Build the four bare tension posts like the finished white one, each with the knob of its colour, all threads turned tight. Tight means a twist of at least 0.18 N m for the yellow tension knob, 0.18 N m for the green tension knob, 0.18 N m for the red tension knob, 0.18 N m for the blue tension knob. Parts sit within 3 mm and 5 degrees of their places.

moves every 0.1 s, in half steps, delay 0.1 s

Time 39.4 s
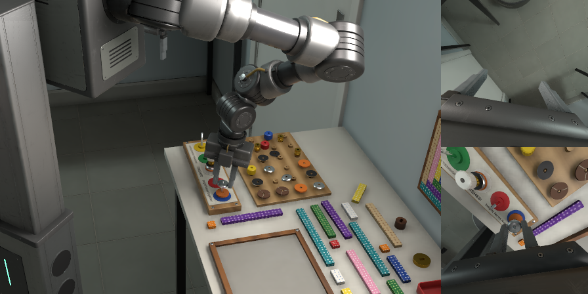C534 R509738555490599503597511476029e564633532 L448713687500600500412500547110e401668625

R500512500496500490500
R500512500497500488500
R500512500496500490500
R500512500498500492500
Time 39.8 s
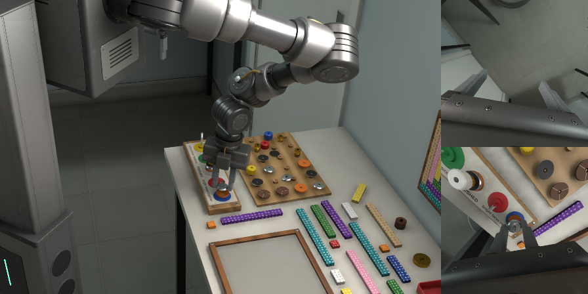C534 R509740555495600501597505476029e561635536 L448713687500600500412500547110e401668625

R500512500498500494500
R500512500
R500510500
R500508500
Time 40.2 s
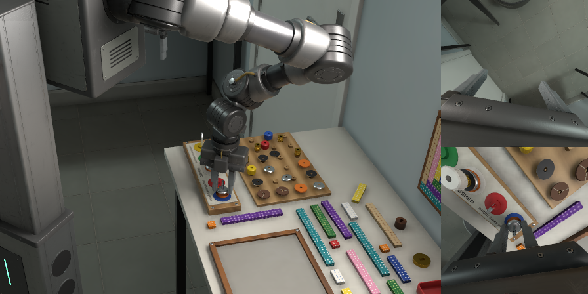C534 R509743555500600500597500476029e559638539 L448713687500600500412500547110e401668625

hold
R500502500
hold
hold
R500500500500500498510
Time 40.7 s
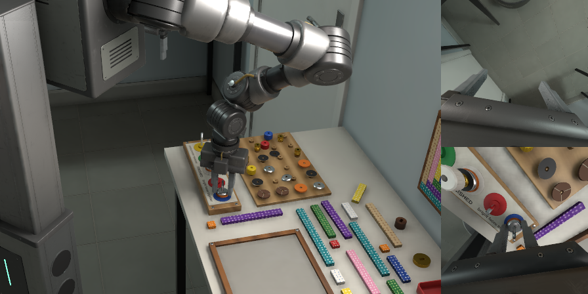C534 R509744555500600500597500476029e559638539 L448713687500600500412500547110e401668625

hold
hold
hold
R498498500
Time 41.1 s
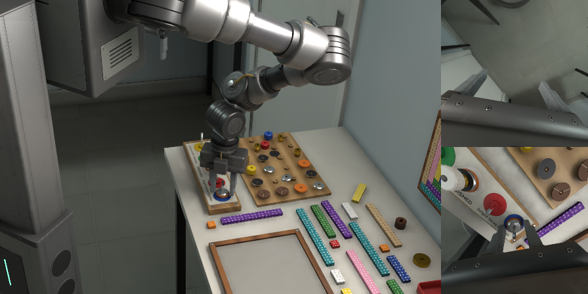C534 R509744555500600500597500476039e559638539 L448713687500600500412500547110e401668625

R498480500
R500458500
R504440502e516458509
R506436508e515452517
